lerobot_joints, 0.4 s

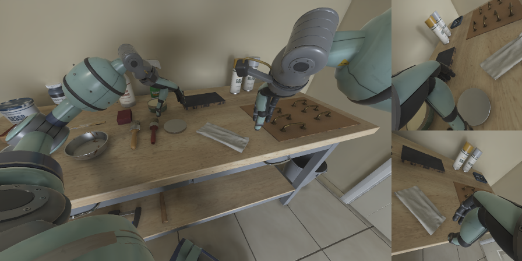R joints 109 16 -84 107 -106 89 -99, 489 50 145, 0 0 -100, 99 17 0, 27, tips 15 25 124, 21 68 125, 4 68 125, -12 68 122. L joints 50 70 -23 116 74 -86 23, 503 369 98, 2 0 -100, -98 20 -2, 96, tips 15 18 120, 21 -111 121, 4 -112 122, -13 -112 119. Torso joints 224. Camera 121 43 363, 69 39 -61, 49 -87 -1
{"right_j1.pos": 109.0, "right_j2.pos": 16.4, "right_j3.pos": -84.4, "right_j4.pos": 107.1, "right_j5.pos": -106.5, "right_j6.pos": 89.4, "right_j7.pos": -98.7, "right_grip.pos": 28, "right_thumb_x.pos": 15.1, "right_thumb_y.pos": 25.3, "right_thumb_z.pos": 124.2, "right_index_x.pos": 21.1, "right_index_y.pos": 67.6, "right_index_z.pos": 125.0, "right_middle_x.pos": 4.1, "right_middle_y.pos": 67.8, "right_middle_z.pos": 125.5, "right_ring_x.pos": -12.3, "right_ring_y.pos": 68.3, "right_ring_z.pos": 121.9, "left_j1.pos": 49.5, "left_j2.pos": 70.1, "left_j3.pos": -22.5, "left_j4.pos": 116.1, "left_j5.pos": 74.1, "left_j6.pos": -85.9, "left_j7.pos": 22.7, "left_grip.pos": 100, "left_thumb_x.pos": 15.0, "left_thumb_y.pos": 17.8, "left_thumb_z.pos": 119.6, "left_index_x.pos": 21.1, "left_index_y.pos": -111.2, "left_index_z.pos": 121.3, "left_middle_x.pos": 4.2, "left_middle_y.pos": -112.0, "left_middle_z.pos": 122.0, "left_ring_x.pos": -12.6, "left_ring_y.pos": -112.5, "left_ring_z.pos": 118.5, "t1.pos": 223.8}

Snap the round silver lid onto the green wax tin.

{"right_j1.pos": 109.0, "right_j2.pos": 16.4, "right_j3.pos": -84.4, "right_j4.pos": 107.2, "right_j5.pos": -106.5, "right_j6.pos": 89.4, "right_j7.pos": -98.7, "right_grip.pos": 29, "right_thumb_x.pos": 15.0, "right_thumb_y.pos": 25.4, "right_thumb_z.pos": 124.2, "right_index_x.pos": 21.1, "right_index_y.pos": 67.6, "right_index_z.pos": 125.0, "right_middle_x.pos": 4.1, "right_middle_y.pos": 67.7, "right_middle_z.pos": 125.5, "right_ring_x.pos": -12.3, "right_ring_y.pos": 68.4, "right_ring_z.pos": 121.9, "left_j1.pos": 48.9, "left_j2.pos": 70.1, "left_j3.pos": -22.7, "left_j4.pos": 116.2, "left_j5.pos": 73.8, "left_j6.pos": -85.5, "left_j7.pos": 22.8, "left_grip.pos": 100, "left_thumb_x.pos": 15.0, "left_thumb_y.pos": 15.8, "left_thumb_z.pos": 121.6, "left_index_x.pos": 21.1, "left_index_y.pos": -108.2, "left_index_z.pos": 123.3, "left_middle_x.pos": 4.1, "left_middle_y.pos": -109.0, "left_middle_z.pos": 124.0, "left_ring_x.pos": -12.6, "left_ring_y.pos": -109.5, "left_ring_z.pos": 120.5, "t1.pos": 223.8}
